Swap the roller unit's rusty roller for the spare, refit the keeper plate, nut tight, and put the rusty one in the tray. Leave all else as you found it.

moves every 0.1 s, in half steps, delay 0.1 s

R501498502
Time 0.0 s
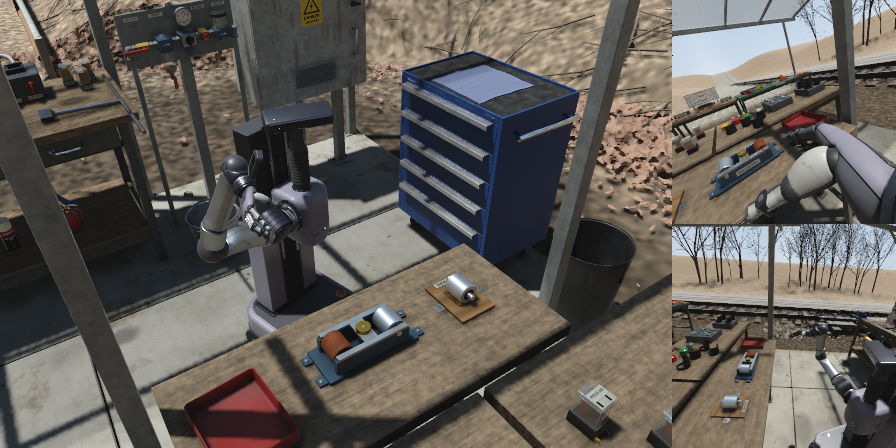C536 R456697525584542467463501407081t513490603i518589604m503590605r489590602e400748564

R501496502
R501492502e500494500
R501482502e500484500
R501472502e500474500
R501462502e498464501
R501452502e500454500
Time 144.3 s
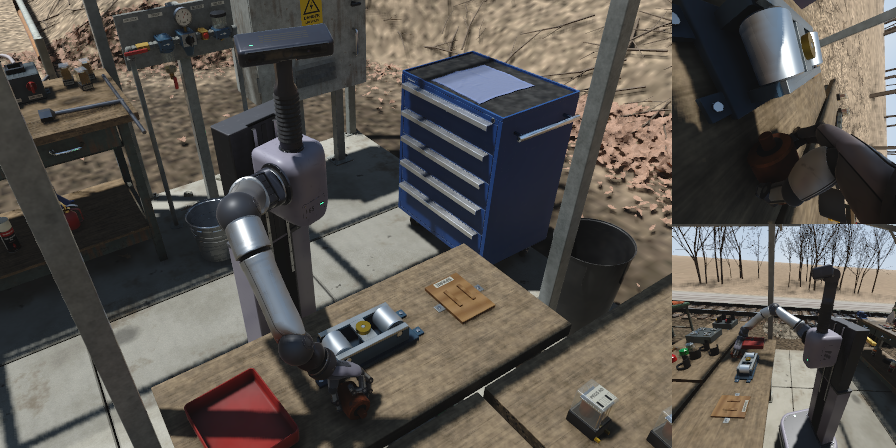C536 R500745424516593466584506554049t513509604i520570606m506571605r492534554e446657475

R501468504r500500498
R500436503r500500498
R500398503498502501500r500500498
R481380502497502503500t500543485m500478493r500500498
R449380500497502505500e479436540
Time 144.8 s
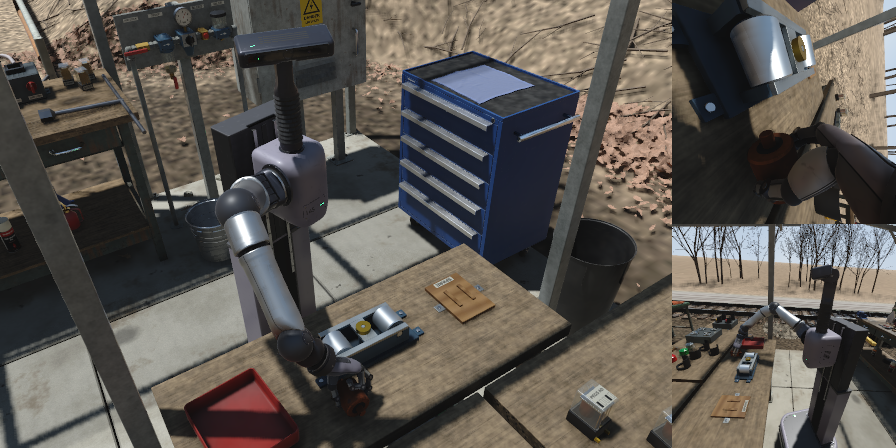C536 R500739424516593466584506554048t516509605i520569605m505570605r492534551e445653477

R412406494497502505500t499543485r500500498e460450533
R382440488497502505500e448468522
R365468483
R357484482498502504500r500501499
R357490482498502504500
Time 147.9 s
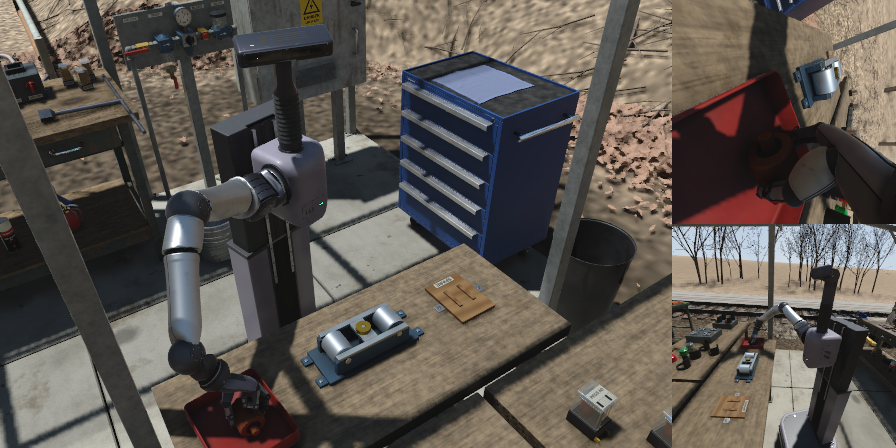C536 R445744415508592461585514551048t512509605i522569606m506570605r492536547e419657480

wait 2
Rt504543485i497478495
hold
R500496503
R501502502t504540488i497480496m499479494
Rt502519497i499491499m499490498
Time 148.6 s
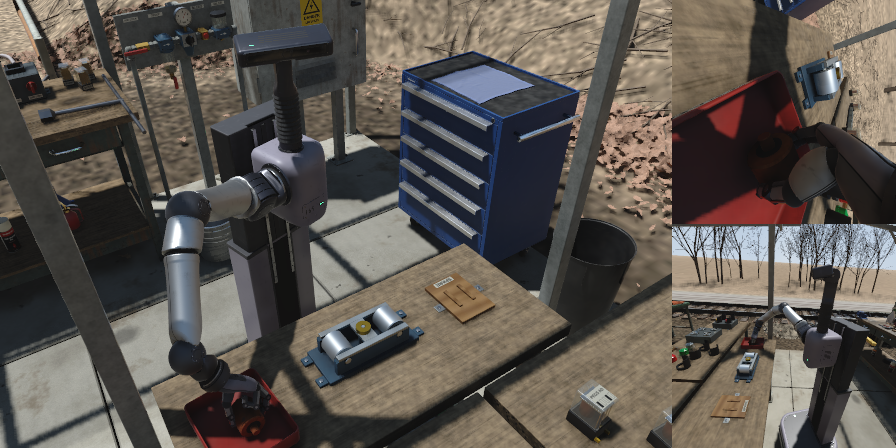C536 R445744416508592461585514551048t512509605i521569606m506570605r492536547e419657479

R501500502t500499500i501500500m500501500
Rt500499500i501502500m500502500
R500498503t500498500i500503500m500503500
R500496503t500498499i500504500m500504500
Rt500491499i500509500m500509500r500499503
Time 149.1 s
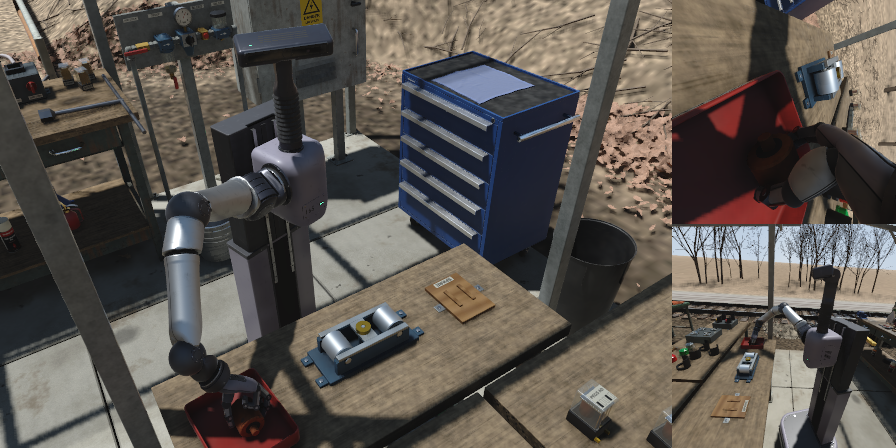C536 R445744416508592461585514551055t512505604i521571606m506573605r492536547e419658479

R501478502t500489499i499510500m500510500r500498505
R501456502t500493500i499505500m500506500r500498506
R502420506t500500501m499500500r500499505
R504390512e512436534
R508370529r500500502e512420550
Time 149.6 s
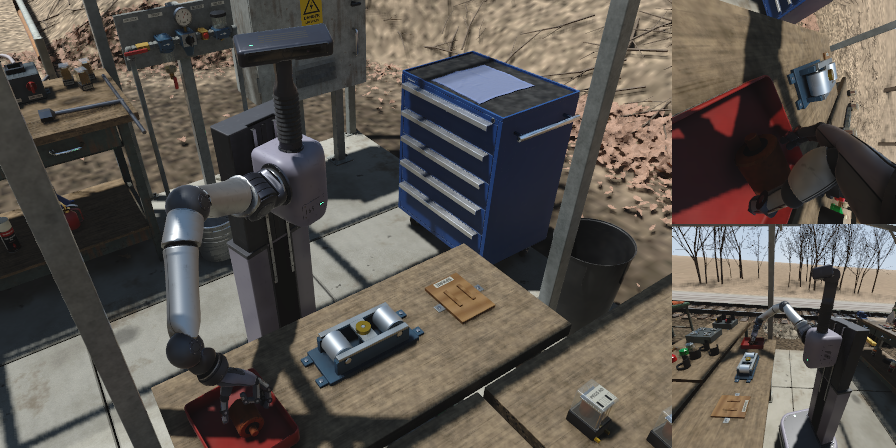C536 R445737416508592461585514551072t512496604i520580606m505581605r492533554e419655481

R513366548t500502500e519408565
R517372566e533402576
R519378577e554402582
R520398572e563416575
R517420559e560438562
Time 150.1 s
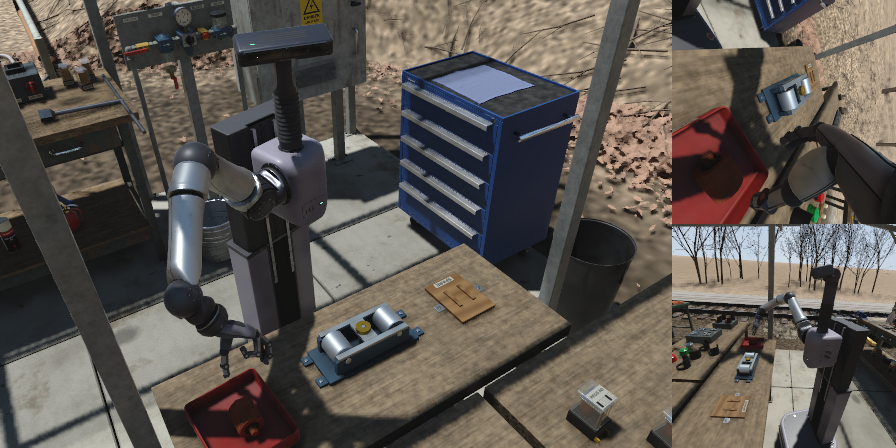C536 R448712426508592461585515551068t512499604i520580606m505580605r492533555e424637493

R510450538e544464539
R505472519
hold
R503496503
hold
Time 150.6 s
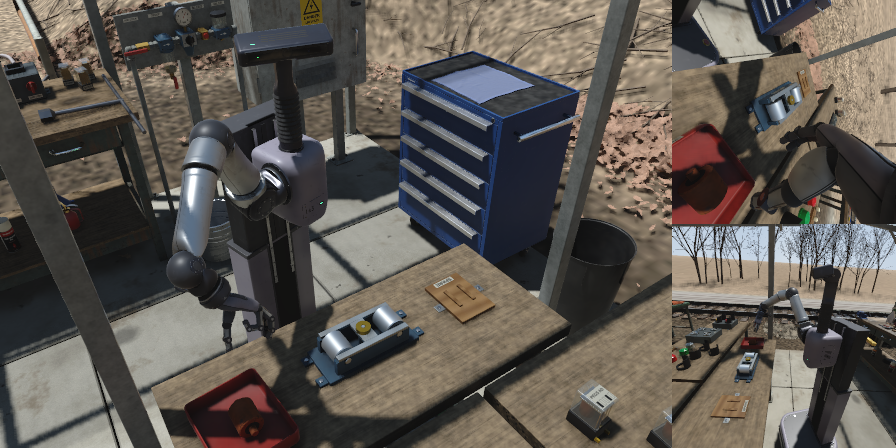C536 R449704432508592461585514551068t512499604i520580606m505580605r492533555e432629501

hold
hold
hold
R503500500
hold
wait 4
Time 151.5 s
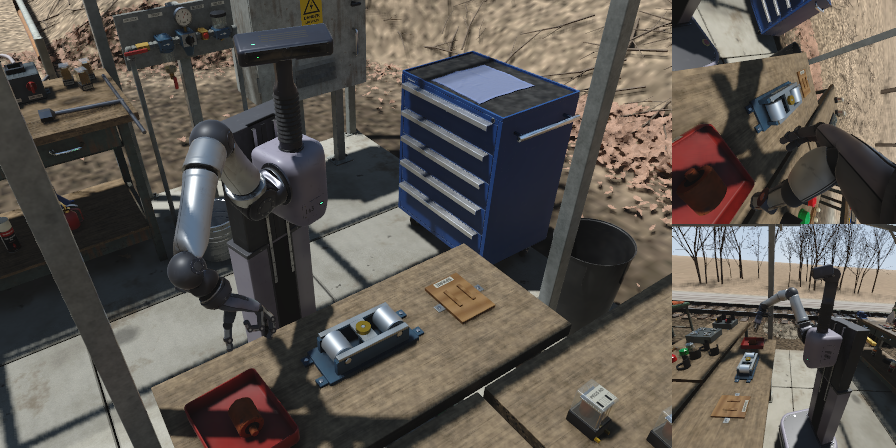C536 R450704432508592461585514551068t512499604i520580606m505580605r492533555e432629501

hold
hold
hold
hold
hold
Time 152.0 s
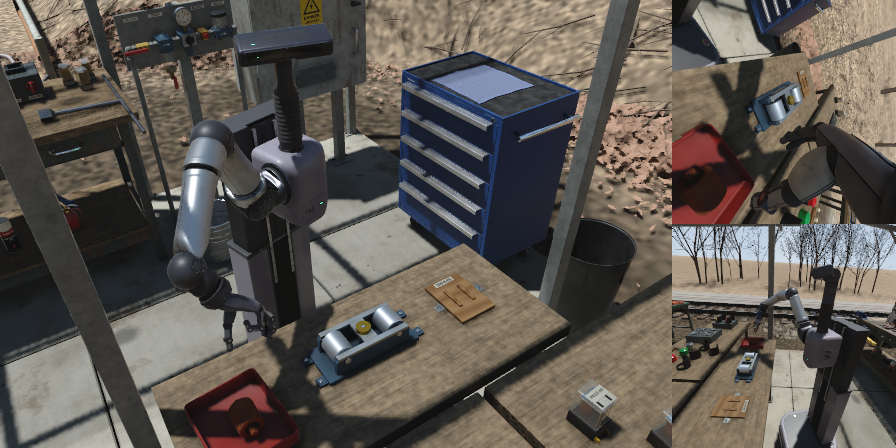C536 R450704432508592461585514551068t512499604i520580606m505580605r492533555e432629501

done
